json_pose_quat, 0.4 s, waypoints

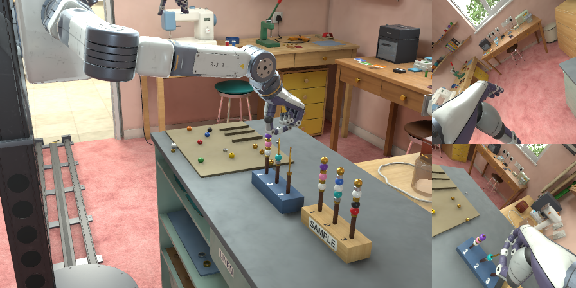R 521 -479 174, 0 0 -100, 96 29 0, 5, tips 18 32 107, 18 60 107, 6 45 64, -10 42 58, -22 41 52. L 500 375 385, 0 0 -100, -96 -29 0, 96, tips 15 12 123, 21 -106 124, 4 -106 125, -13 -107 122, -28 -104 102. Base. Camera -22 -1452 591, 33 87 -37, 93 -36 0
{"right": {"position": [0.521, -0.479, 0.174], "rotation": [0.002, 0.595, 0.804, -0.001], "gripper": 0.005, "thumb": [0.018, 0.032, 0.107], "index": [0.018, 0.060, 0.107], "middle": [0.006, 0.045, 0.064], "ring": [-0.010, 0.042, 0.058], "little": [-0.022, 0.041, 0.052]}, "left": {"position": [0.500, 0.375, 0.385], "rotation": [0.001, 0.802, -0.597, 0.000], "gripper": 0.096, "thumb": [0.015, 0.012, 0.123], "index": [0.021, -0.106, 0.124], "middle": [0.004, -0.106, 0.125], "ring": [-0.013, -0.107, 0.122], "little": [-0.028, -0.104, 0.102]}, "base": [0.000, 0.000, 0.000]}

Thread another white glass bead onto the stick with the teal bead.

{"right": {"position": [0.521, -0.478, 0.164], "gripper": 0.000, "thumb": [0.018, 0.035, 0.105], "index": [0.019, 0.056, 0.106], "little": [-0.021, 0.041, 0.052]}}
